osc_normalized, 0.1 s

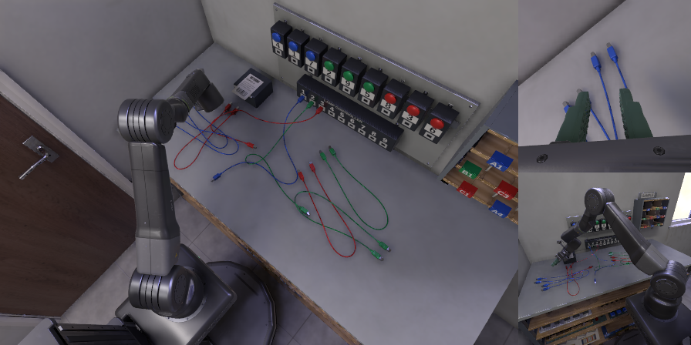R 586 493 132, 7 77 -64, 86 -37 -36, 30. Base. Camera 229 -345 1145, 25 37 -90, 66 -74 -12

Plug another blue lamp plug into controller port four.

[-0.030, 0.136, -0.047, -0.046, -0.102, 0.086, 0.46, 0.000, 0.000, 0.000]
